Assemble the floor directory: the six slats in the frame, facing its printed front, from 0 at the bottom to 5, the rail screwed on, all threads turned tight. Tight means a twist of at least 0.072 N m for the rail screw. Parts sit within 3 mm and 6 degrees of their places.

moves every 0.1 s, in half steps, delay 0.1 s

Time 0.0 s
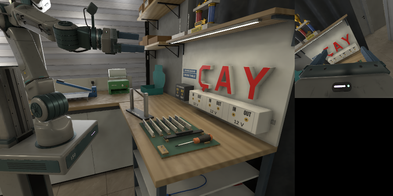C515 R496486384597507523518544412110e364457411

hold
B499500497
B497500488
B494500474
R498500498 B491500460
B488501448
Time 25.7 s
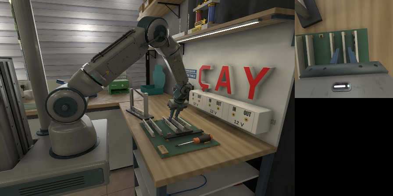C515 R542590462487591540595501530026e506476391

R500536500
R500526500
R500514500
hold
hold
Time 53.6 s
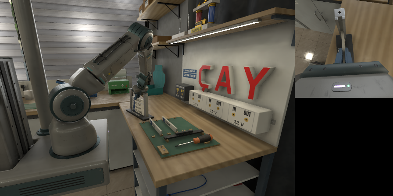C515 R479574516467583546582501557007e493476415

hold
hold
R500500500500500500500
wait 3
R500500500500500500513
hold
hold
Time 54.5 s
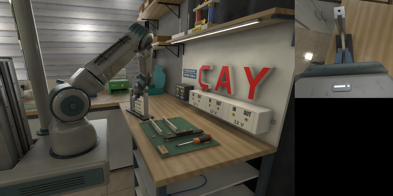C515 R479574516467582546582500557013e493477415

hold
hold
hold
R500478498
R498452498
R498420498
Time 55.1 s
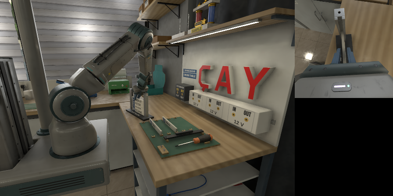C515 R479572516467583546582501557020e493476415

R501402496
R510396482500502500500
R519408459500504502500
R534440430502508502500
R545472410502510502500e507462413
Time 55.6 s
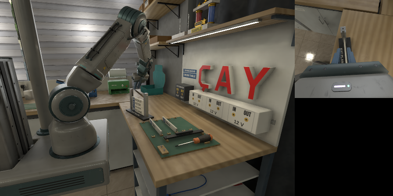C515 R481549510468582547583501555020e487464406

R552494397502510502500
R550500394503510503500
R550504396504512501500
R548510396504512501506
R547524400502512502500
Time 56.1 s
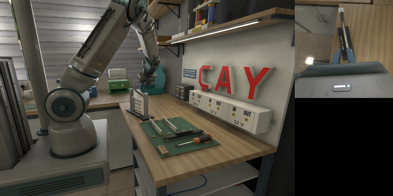C515 R494547485472580553589500546021e488456384

R546544406503512503500e524506430
R541566419503512503500e542522440
R536582430503512503500e553536448
R530592441502510502500e560548460
R526598448502510500500
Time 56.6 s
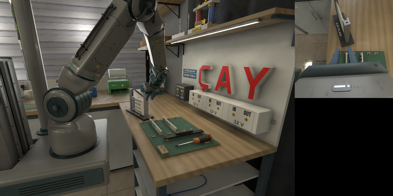C515 R504562463476578558593501537026e494458367

R522596458502510500500
R518588465502510500500
R511568478
R505548487
R501526496
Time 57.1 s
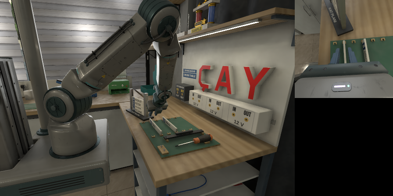C515 R508583454480577561595501531026e509473360

hold
R500500500
hold
hold
hold
R500514500
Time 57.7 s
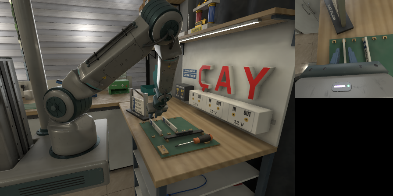C515 R508586454480577561595501531026e511475360

R500532500
R502544500
R502544498
R498536500
R498528500
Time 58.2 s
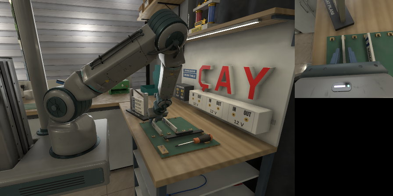C515 R509594454480577561595501531026e515481361

R500516500
hold
hold
R500498500500500500474
hold
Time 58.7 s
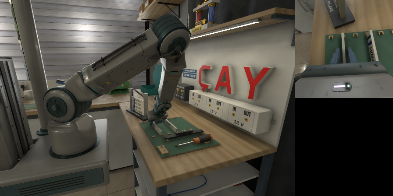C515 R508597454480577560595501531026e518485361

hold
hold
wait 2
R500476500
R500448500500498500500
R495420505500496500500
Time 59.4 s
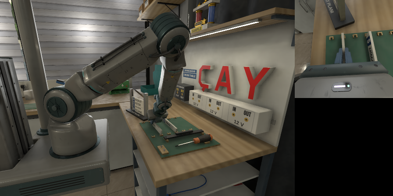C515 R509594454480577561595501530007e517484361

R485404511500492500500
R474398527500490500500e441428509
R462398541500488500500
R453406553500488500500
R450410560500490500500
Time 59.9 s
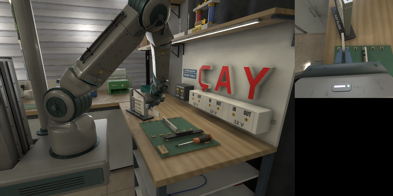C515 R503570460476577559593501538007e503466363

R447414564500490500500
R448418568500490500500
R450430577502488502500
R453444590502488502500
R459462601500488500500e495510570
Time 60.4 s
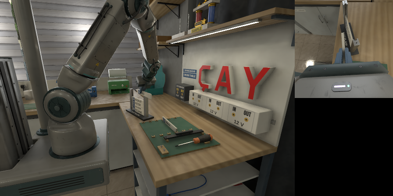C515 R490550478470577556589501546007e489455374

R463478609500490498500
R467492611500490500500
R469498610500490500500
R474502599500492500500
R479506583502494498500
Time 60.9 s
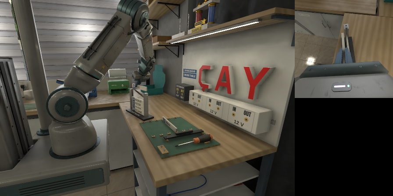C515 R481546506464578552584502555007e489460395

R487510557
R492514535500498500500
R497512516500498500500
R499510506
R500504500
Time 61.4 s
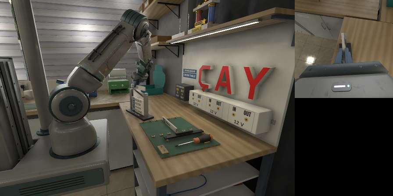C515 R478549517463578551582501557007e489467407

R500502500
hold
R500500500
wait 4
R500502498
R500506500
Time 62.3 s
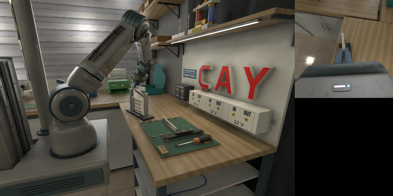C515 R478550517463577551582501557007e489467407

R500510500
R500510500
R498510498
R498510498
R500510500
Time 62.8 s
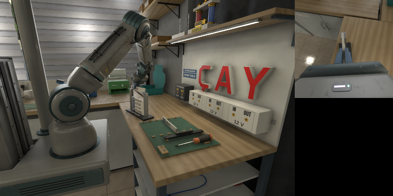C515 R478552517463577551582501557007e490468408

R500508500
R500504500
hold
hold
R500522500
R500544500
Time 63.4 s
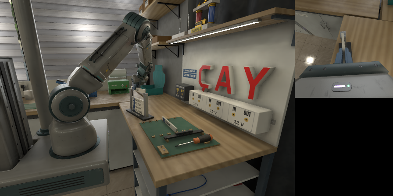C515 R478554517463577552582501557007e490469408

R500560500e526530512
R500558500
R500546500
R500530500
R500514498
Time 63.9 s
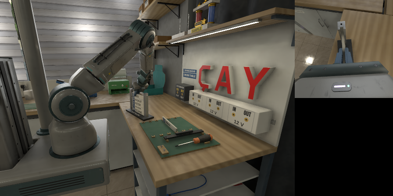C515 R478567517463577552582501557007e495475411

hold
hold
R500500500500500500500
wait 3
R500500500500500500513
hold
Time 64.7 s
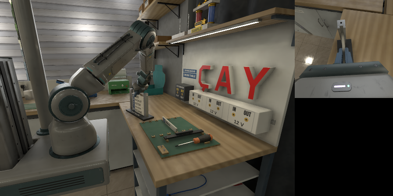C515 R478567517463577552582501557007e496476411

hold
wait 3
R500478500
R500450498
R505420495
R515408489
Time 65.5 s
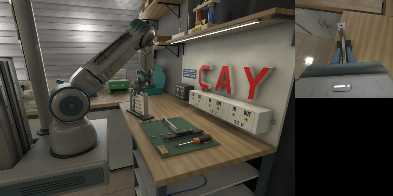C515 R478563517463577552582501557020e494473410

R545422473498504500500
R577448456498508500500
R597478444500510502500
R603494441502512502500e533500444
R602502439500512500500e535504446
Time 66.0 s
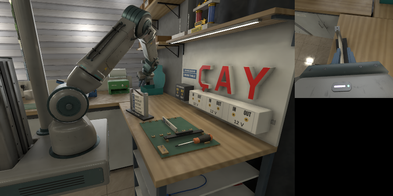C515 R492547509466577553585501553020e492465400

R600504438500510500506e530506449
R595514433500510500500e527506451
R588528427500512500500e528508449
R573544420500512500500
R557558418500512500500
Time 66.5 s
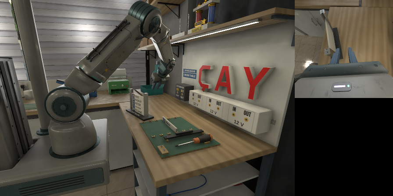C515 R516550492471577557590501545026e500466386

R543570417500510500500
R532576419500510500500
R527580418500510500500
R524582421500510500500
R524582430500508500500
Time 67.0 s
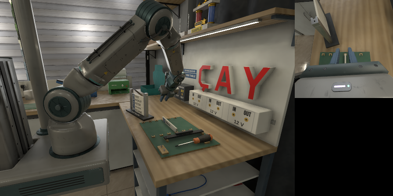C515 R527567472476577560593501536026e507471373

R519578443500508500500
R513564462e528538474
R506546481e521530486
R503524495498502500500e511518496
R500508498e502506500
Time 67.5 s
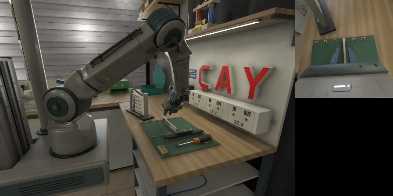C515 R531584459479577561595501531026e515480364

R498500500
hold
hold
R500516500
R500532500
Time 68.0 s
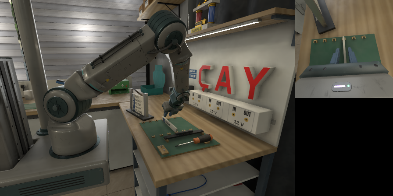C515 R531586459480577560595501530026e515481364

R500544500
R502542500
R500536498
R500526498
R500514500
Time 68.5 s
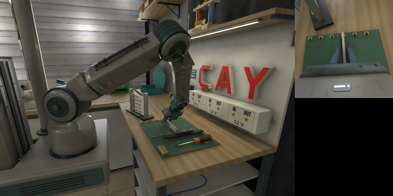C515 R531595459480577560595501530026e519488365

hold
hold
R500500500502500500474
hold
hold
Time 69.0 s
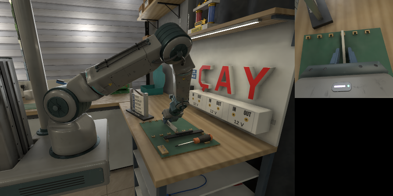C515 R531597459480577561595501530026e520489365

R498500500
hold
hold
hold
hold
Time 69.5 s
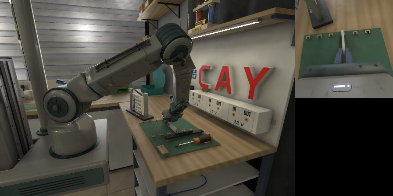C515 R531597459480577561595501530007e520490365

hold
hold
R500476500500498500500
R500448500
R498418502498496500500
R493400505498492500500
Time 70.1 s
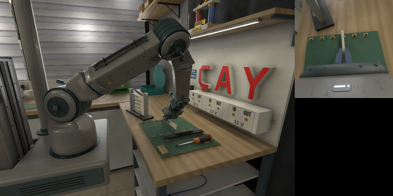C515 R531590459479577561595501531007e518486364

R487388511500490500500
R482386518502490500500
R476388525500492500500e452442506
R470390532500490500500e453446510
R459400544500490500500e454454521
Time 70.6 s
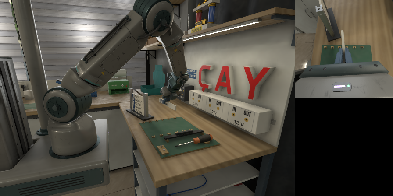C515 R527562463475577559593501538007e506469366

R447416556500490500500
R433442571500490502500
R427464580502488502500
R424484585502490500500
R421494587500490500500
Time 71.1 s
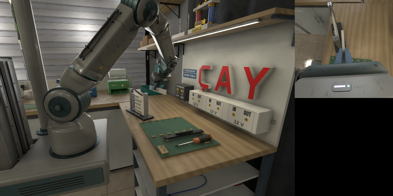C515 R512546480469577556588501547007e497460374

R419498588500492500500
R419500588500492500500e491512566
R419500586500492500500
R422500583502492498500
R430502577502492498500
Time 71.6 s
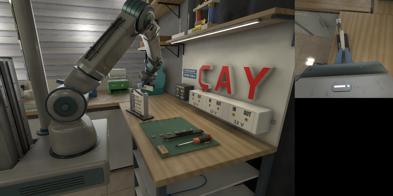C515 R491546502465577553585502553007e494462391

R441506563500494500500
R461510545500496500500
R475512527500496500500
R489512512
R495510503
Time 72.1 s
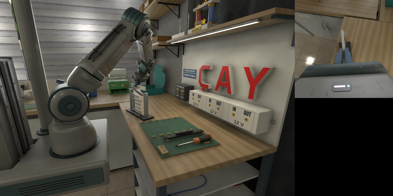C515 R480548515463577552582501557007e490466404

R498506500
hold
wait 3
R500502500
R500506500
R500508500
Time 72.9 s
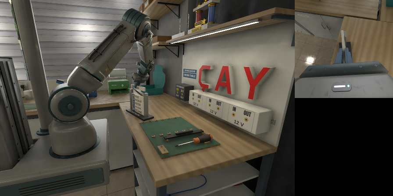C515 R480550515463577552582501557007e491467405

R500508500
R502510500
R502510500
R500510498
R498508498
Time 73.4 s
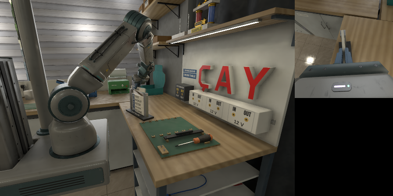C515 R480552515463577552582501557007e492468406

R500506500
hold
hold
hold
R500518500
R500536500
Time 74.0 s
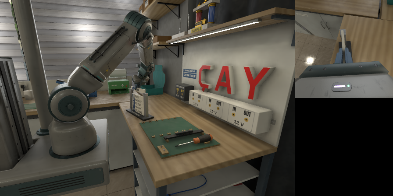C515 R480553515463577552582501557007e492468406

R500540500
R500528500
R500514498
hold
R500504500500500500500
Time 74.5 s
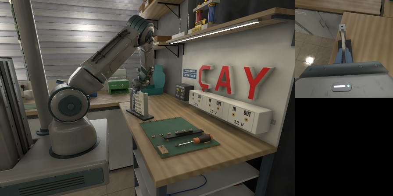C515 R480560515463577552582501557007e494472408

hold
hold
R500500500
hold
hold
hold
R500500500500500500513
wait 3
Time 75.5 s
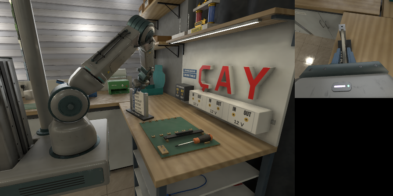C515 R480560515463577552582501557020e494472408

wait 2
R500478498
R503456497
R516438485499496496500
R531438470496490491500
R554456451495480485500
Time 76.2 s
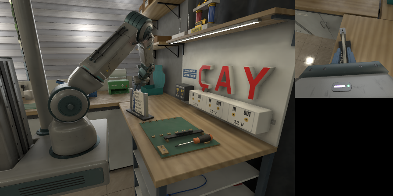C515 R481553514463577552582500558020e492468406

R569480438494474480500
R580498428493470478500
R580502426491470477500
R581504424491470477500e515498471
R579506423491470477514e515498469
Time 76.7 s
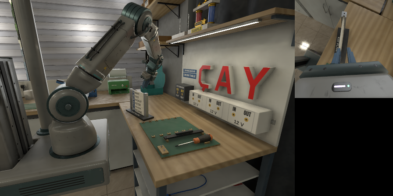C515 R498547498467586540566491574020e492464397

R573512420491470475500e511496470
R567516419491470475500
R558522415491470475500
R553530411493470478500
R545536408493470478500
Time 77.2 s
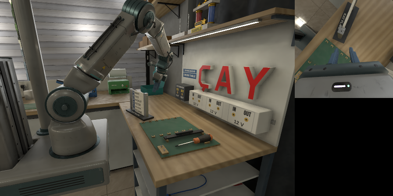C515 R515551478477594525542486590034e494462389

R541538407491470477500
R539540406491470475500
R537542406491470475500e492486463
R538542404491470475500e494488462
R537540406493470478500
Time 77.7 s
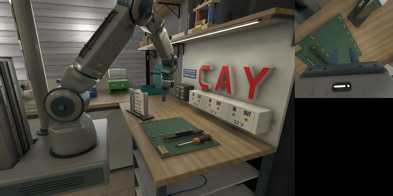C515 R526561454491599514514487598034e492458380

R537540406493472478500
R538542404493472478500
R540546404491472477500
R537548406492474480500
R532548423492476480500
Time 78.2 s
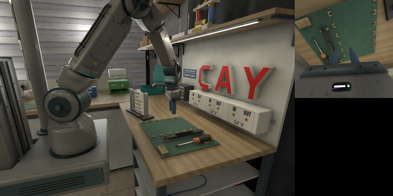C515 R536571430508599508486493599034e491456372

R525544442494478482500
R514540466495484487500
R508534481
R504520493
R501508496500500500500
